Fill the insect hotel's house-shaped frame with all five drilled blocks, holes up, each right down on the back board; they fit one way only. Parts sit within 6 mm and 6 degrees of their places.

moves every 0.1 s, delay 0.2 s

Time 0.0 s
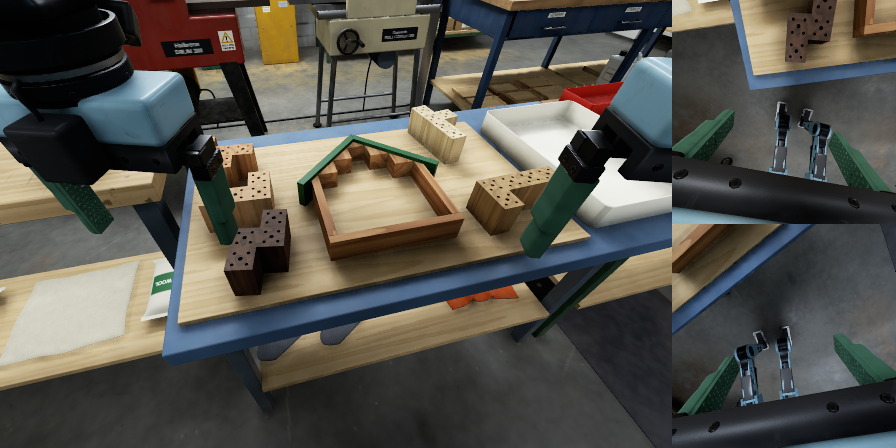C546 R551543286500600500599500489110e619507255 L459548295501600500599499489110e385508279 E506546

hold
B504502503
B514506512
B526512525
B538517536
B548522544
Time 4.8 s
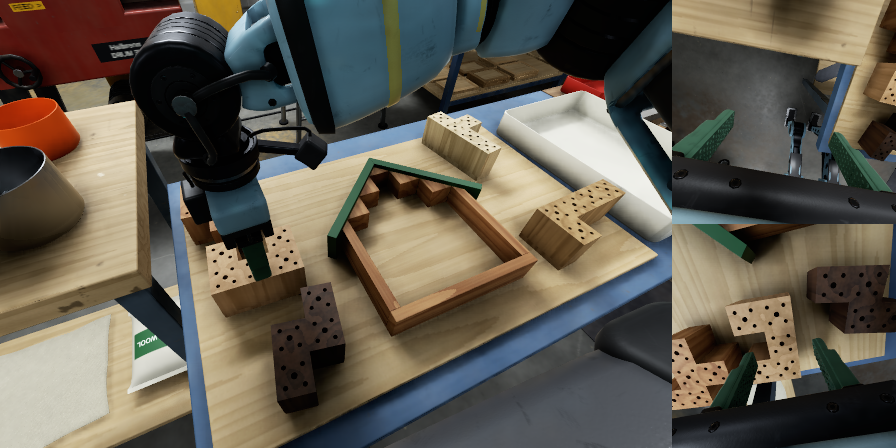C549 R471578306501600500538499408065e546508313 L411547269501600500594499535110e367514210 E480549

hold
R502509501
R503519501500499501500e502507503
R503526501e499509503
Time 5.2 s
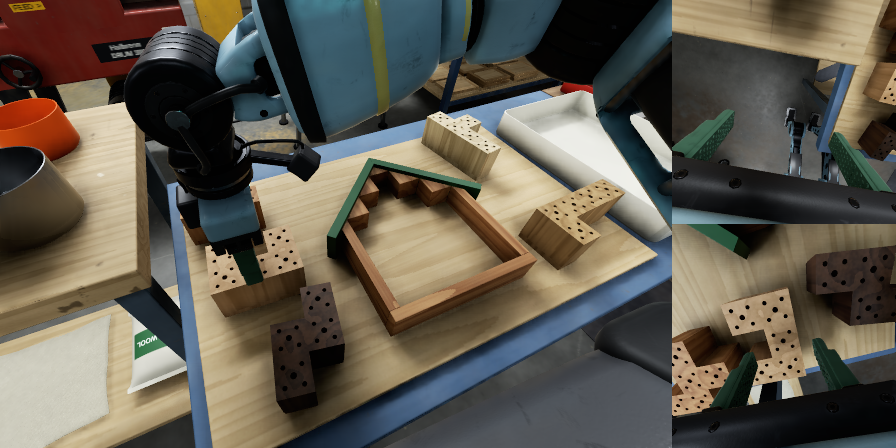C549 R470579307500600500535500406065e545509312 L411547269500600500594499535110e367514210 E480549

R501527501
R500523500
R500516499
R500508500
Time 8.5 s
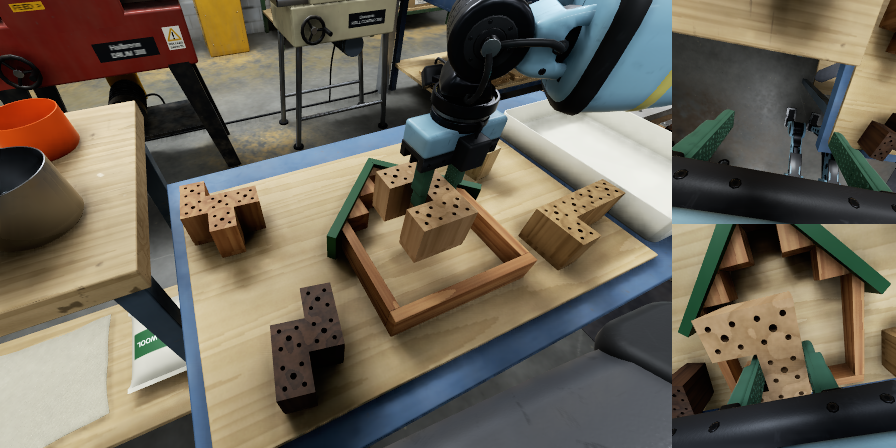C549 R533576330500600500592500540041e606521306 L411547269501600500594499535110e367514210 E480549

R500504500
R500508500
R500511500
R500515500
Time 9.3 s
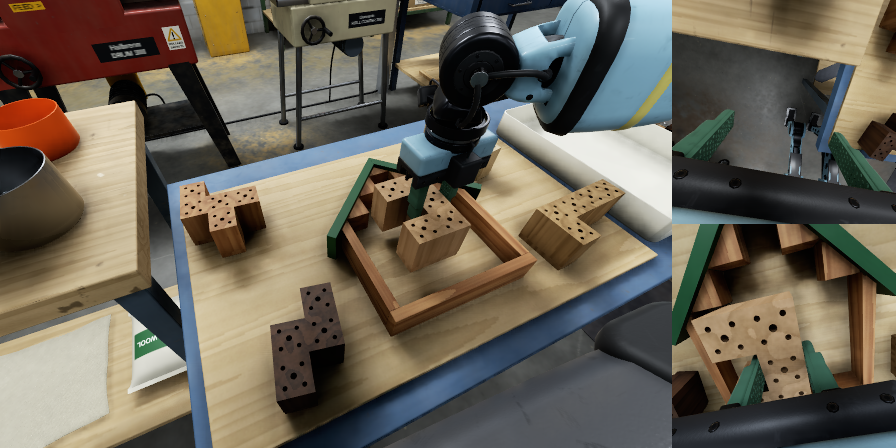C549 R533583330501600500592500540041e606524307 L411547269500600500594499535110e367514210 E480549

R500510500
R500504500e500500500
Re499498500
R499499499
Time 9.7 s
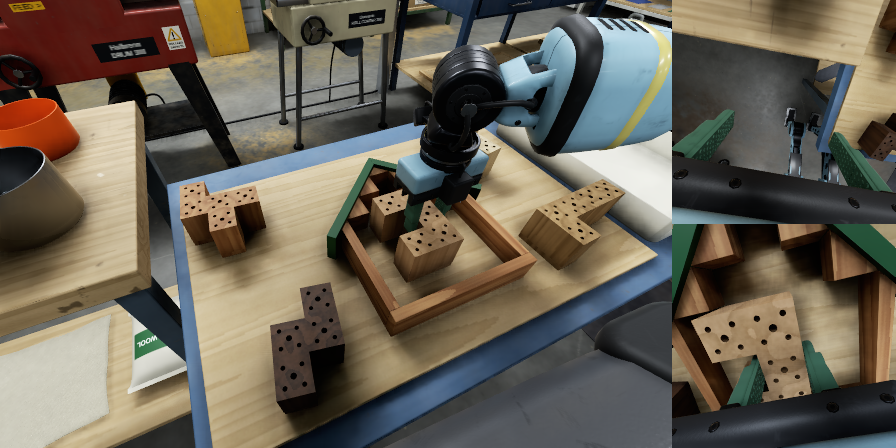C549 R533590330501600500592499540041e606527307 L411547269500600500594499535110e367514210 E480549

hold
R500500500500500500524
hold
hold
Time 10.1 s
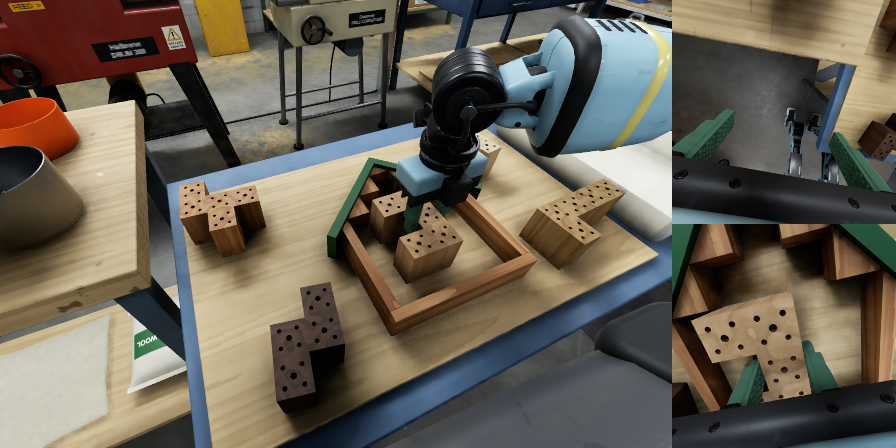C549 R533590330500600500592500540041e606527307 L411547269500600500594499535110e367514210 E480549

R500500500
R500498500
R500486500
R501472501500502500500
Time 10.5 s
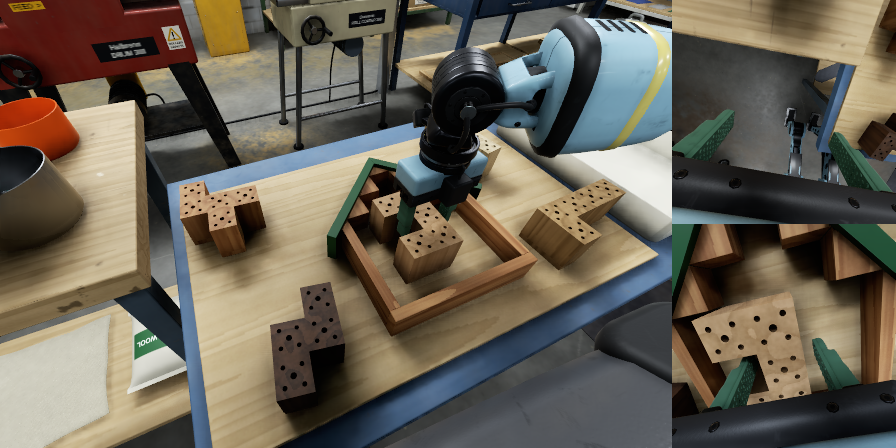C549 R533590330500600500592500540065e606527307 L411547269501600500594499535110e367514210 E480549

R505465507500512500500e504485495
R511467514500523500500e505486494
R517479522500535500500e505493495
R521493527500545500500e507499495
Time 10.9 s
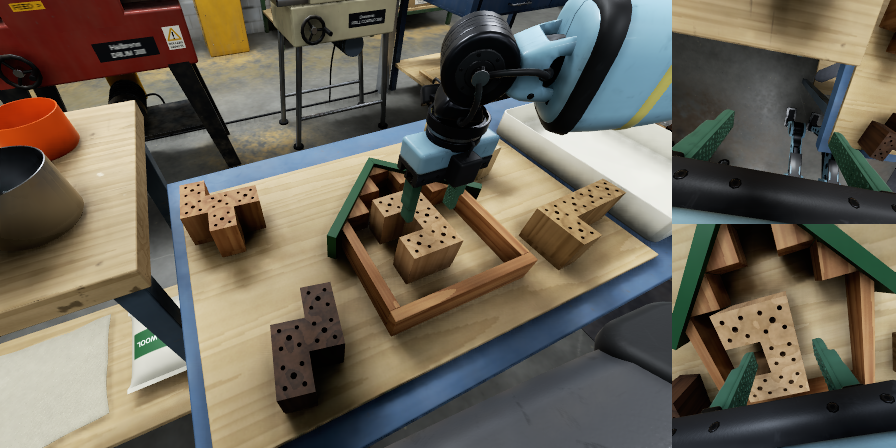C549 R534580331500600500594500533065e606523306 L411547269501600500594499535110e367514210 E480549

R522500530500548500500e506500496
R522501530500548500500e503500498
R522500529500549500500
R522500529500549499500
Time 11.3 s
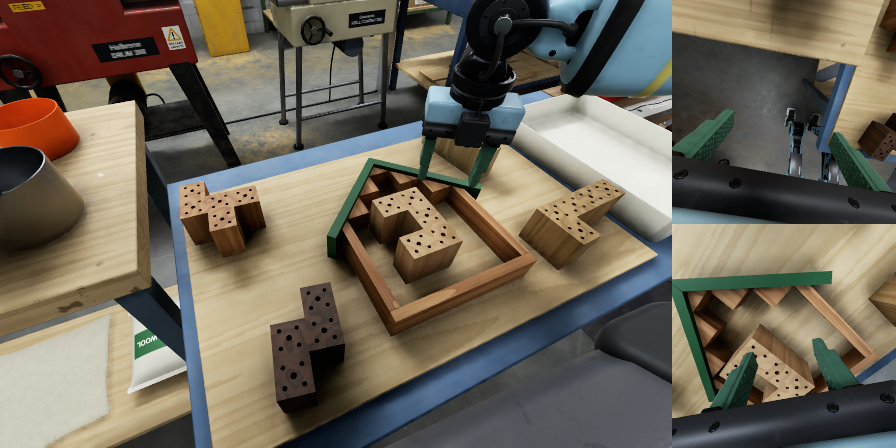C549 R542575342500600500596500472065e609521304 L411547269501600500594499535110e367514210 E480549

R522500529500548499500
R521500529501548500500e497499502
R522500530501548500500e496497502
R522500530501548500500e494499504
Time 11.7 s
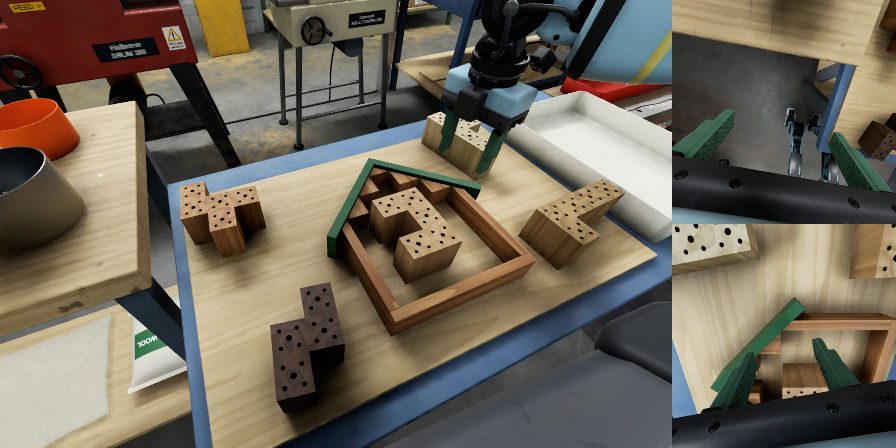C549 R552575355500600499552499414065e609522304 L411547269501600500594499535110e367514210 E480549

R522500529501549500500e493500505
R522501529500549499500e490498505
R521500529500548499500
R520501528501545500500
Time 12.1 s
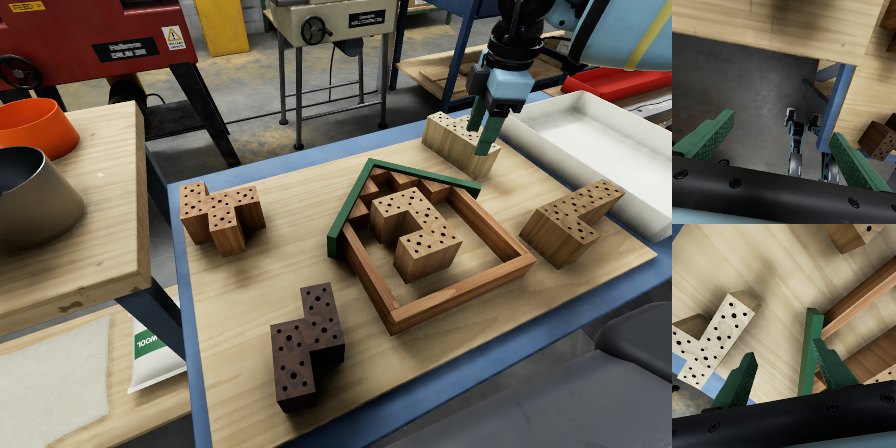C549 R562575368499600500480500402065e607522306 L411547269500600500594499535110e367514210 E480549

R517506522501537500500
R513510516500527500500
R506507509500514499500
R501502503
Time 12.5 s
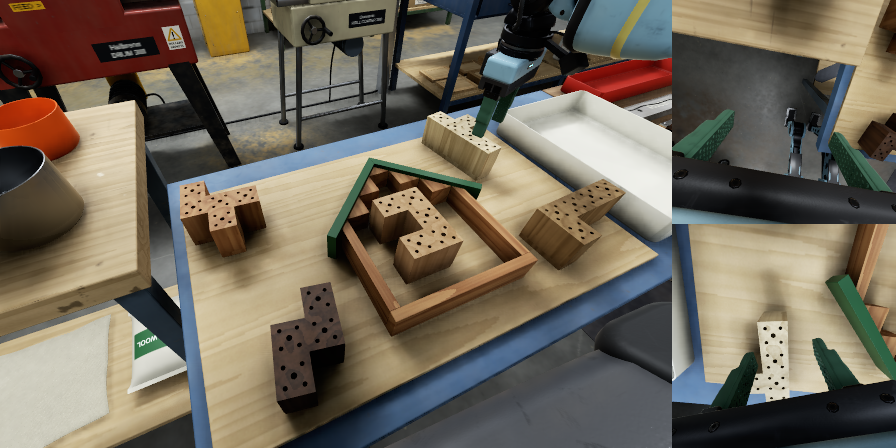C549 R570576379500600500424500435065e601522309 L411547269500600500594499535110e367514210 E480549

R499500500501500500500
hold
R501502500
R501509499
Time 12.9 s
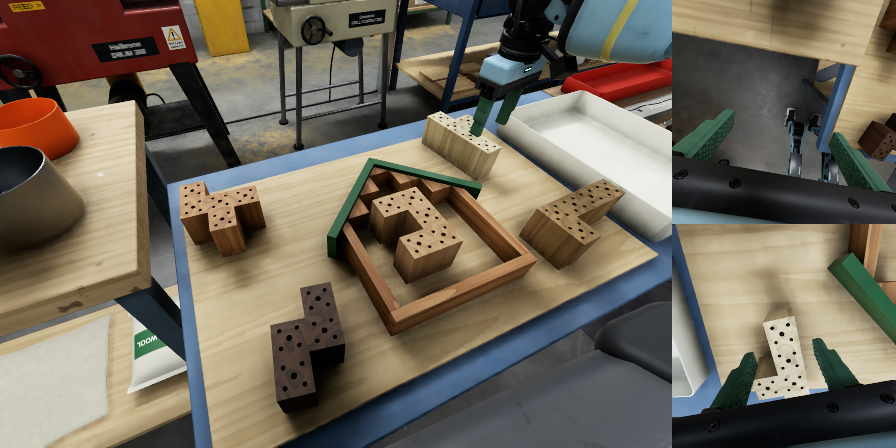C549 R572578382500600500416500445065e599523310 L411547269501600500594499535110e367514210 E480549

R501518498
R502524499
R501526500
R500522499
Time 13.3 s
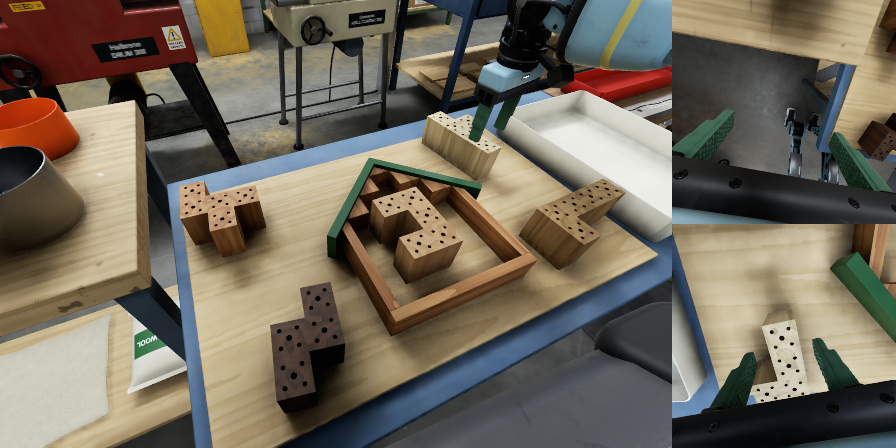C549 R572582381500600500416500445065e601525310 L411547269501600500594499535110e367514210 E480549

R500515499
R500507500
hold
hold
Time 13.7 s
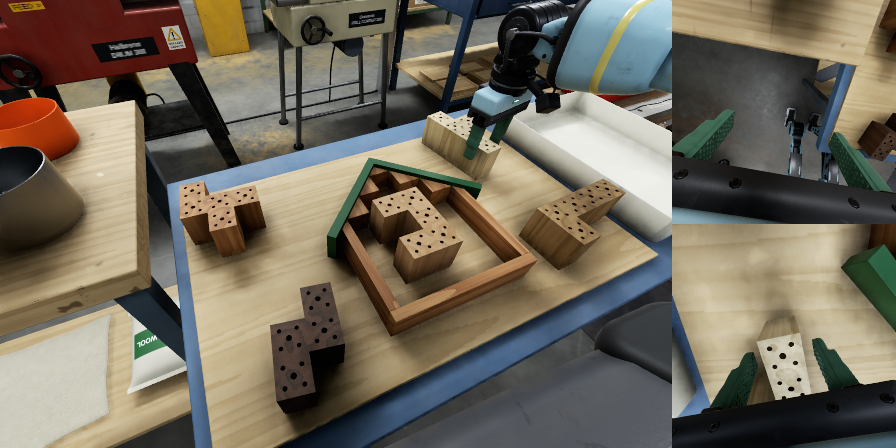C549 R572591381500600500416500445065e601529310 L411547269501600500594499535110e367514210 E480549

R500500500500500500460
R500500500500500500460
R500500500500500500460
R500500500500500500460
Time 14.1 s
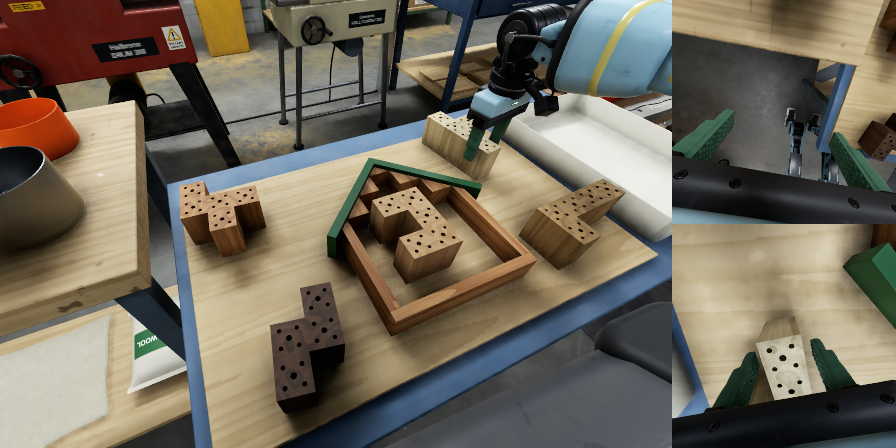C549 R572592381500600500416500445054e601529310 L411547269501600500594499535110e367514210 E480549

R500500500500500500490
R500500500500500500490
R500500500500500500490
R500497500
R500492500
R499484501
R499478501
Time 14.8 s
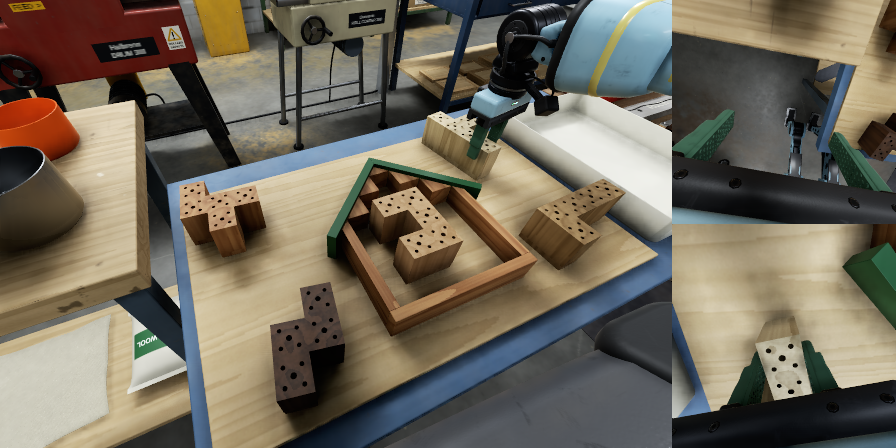C549 R573591381500600500416500445041e601529310 L411547269501600500594499535110e367514210 E480549

R498471498
R497467496e502484496
R493463490501501501500e506482493
R488462482e509484492
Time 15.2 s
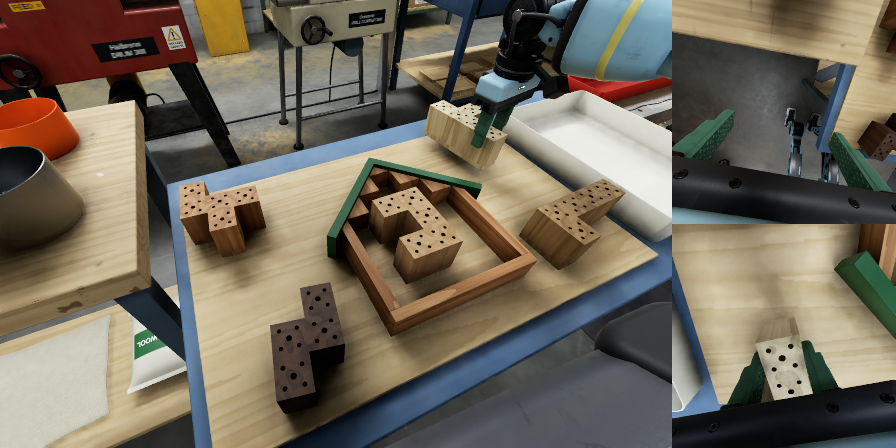C549 R572583381500600499416500445041e601526310 L411547269501600500594499535110e367514210 E480549

R481467472501502500500e514486488
R476474464501503500500e515488488
R473483459500503500500e514491488
R472490457e512495490
